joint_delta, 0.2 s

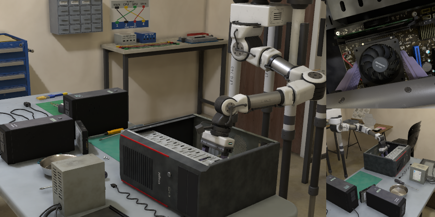R joints -89 76 101 111 112 71 -24, 681 225 67, 26 -2 -97, -4 -100 1, 73. Torso joints 675. Base. Camera 1837 1256 731, -64 -71 -28, -75 67 1

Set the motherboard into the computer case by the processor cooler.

R499498502500501498501490 B500500500
